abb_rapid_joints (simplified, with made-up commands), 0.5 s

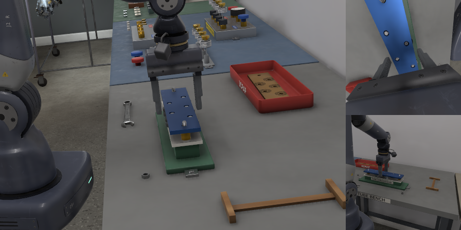R joints -10 13 101 0 65 -95, 404 62 76, 1 0 -100, -97 -26 -1, 72. Torso joints 399. Base. Camera 620 -1034 454, -19 92 -34, 98 17 -9
MoveAbsJ [-10.2,13.1,101.3,0.0,65.1,-94.6], v10, fine, tool0;
g_MoveTo 71.9;
Set_torso [399.1];
Set_base [0.0,0.0,0.0];

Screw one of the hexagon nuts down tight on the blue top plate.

MoveAbsJ [-19.9,11.6,96.2,0.4,71.4,-85.5], v150, fine, tool0;
g_MoveTo 31.8;
